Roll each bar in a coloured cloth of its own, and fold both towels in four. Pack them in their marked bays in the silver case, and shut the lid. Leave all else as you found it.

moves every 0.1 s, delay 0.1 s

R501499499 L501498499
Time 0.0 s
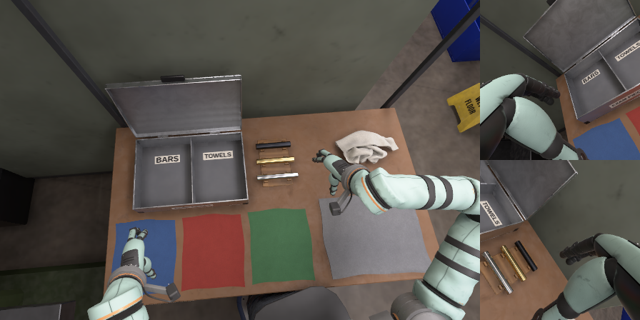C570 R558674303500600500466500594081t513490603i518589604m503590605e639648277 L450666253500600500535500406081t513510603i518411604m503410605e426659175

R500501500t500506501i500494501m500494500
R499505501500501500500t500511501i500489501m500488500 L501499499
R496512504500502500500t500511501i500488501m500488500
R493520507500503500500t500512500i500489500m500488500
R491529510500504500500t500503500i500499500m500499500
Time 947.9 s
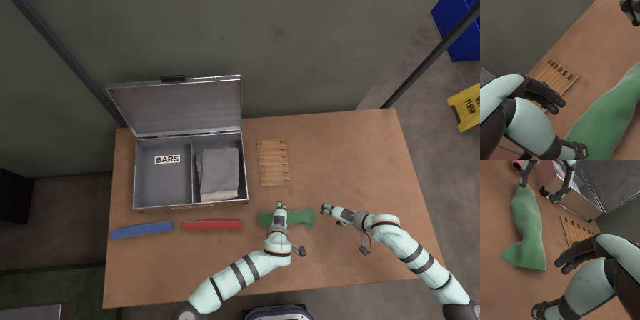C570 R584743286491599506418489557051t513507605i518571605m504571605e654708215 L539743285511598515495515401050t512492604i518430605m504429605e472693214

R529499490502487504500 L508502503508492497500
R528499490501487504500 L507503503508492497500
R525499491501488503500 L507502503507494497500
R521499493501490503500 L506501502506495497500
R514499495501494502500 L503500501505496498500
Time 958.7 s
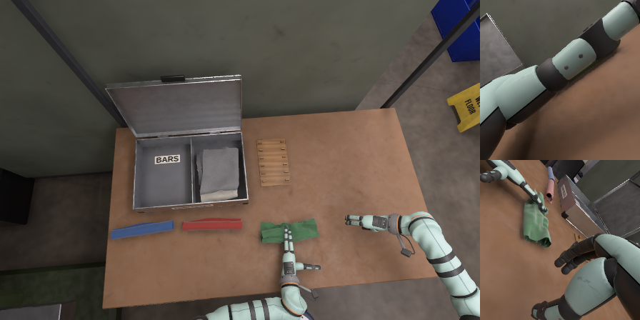C570 R604743279480598506406479528051t513507605i518571605m504571605e664710206 L549766259516586548519545413081t603496528i523380581m512371586e475727200

Lm486495493
Lm495500500
Lm501502503
Lm505503505
Lm504503505
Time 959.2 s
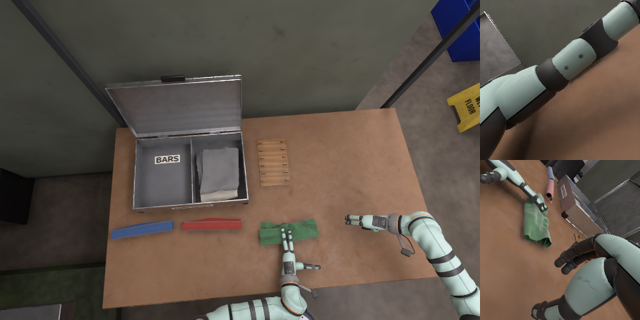C570 R604743279480598506406479528051t513507605i518571605m504571605e664710206 L549767259516587547518544412081t603496528i523379580m501367580e475727200

hold
hold
Lm500503504
hold
hold
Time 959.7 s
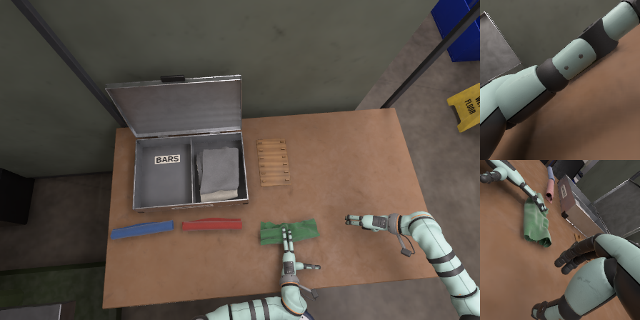C570 R604743279480598506406479528051t513507605i518571605m504571605e664710206 L549767259516587547518544412081t603496528i523379580m504368582e475727200

Lm500502503
hold
hold
Lm500502502
hold
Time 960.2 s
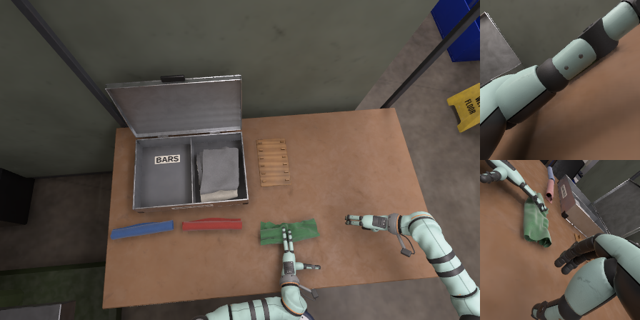C570 R604743279480598506406479528051t513507605i518571605m504571605e664710206 L549767259516587547518544412081t603496528i523379580m504368582e475727200

Lm499501502
Lm499500500
Lm499499499
Lm499502503
Lm500504504
